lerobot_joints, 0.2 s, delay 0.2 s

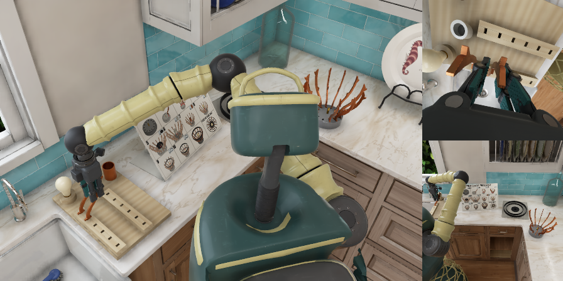R joints 118 -17 75 90 -61 -69 153, 477 420 146, 0 1 -100, -82 -57 0, 22. Torso joints 674. Base. Camera -445 258 1143, 72 -19 -66, -24 -97 1
{"j1.pos": 118.5, "j2.pos": -16.9, "j3.pos": 75.0, "j4.pos": 89.5, "j5.pos": -60.5, "j6.pos": -68.6, "j7.pos": 152.6, "grip.pos": 20, "t1.pos": 674.2, "forward.pos": 0.0, "left.pos": 0.0, "turn_left.pos": 0.0}

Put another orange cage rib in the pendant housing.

{"j1.pos": 118.1, "j2.pos": -16.3, "j3.pos": 74.5, "j4.pos": 90.2, "j5.pos": -61.0, "j6.pos": -68.2, "j7.pos": 152.6, "grip.pos": 20, "t1.pos": 674.9, "forward.pos": 0.0, "left.pos": 0.0, "turn_left.pos": 0.0}
